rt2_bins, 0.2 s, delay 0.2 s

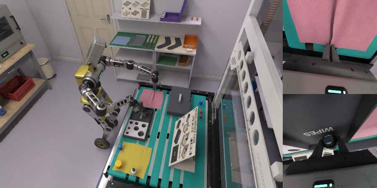R 585 -197 33, 67 -3 -74, 4 100 0, 43. L 618 146 13, -1 0 -100, -100 8 1, 5. Base. Camera 826 -1231 1370, -18 68 -71, 98 21 -4

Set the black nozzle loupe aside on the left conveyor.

0 129 127 154 144 128 114 174 128 128 128 128 128 128 240 128 128 128
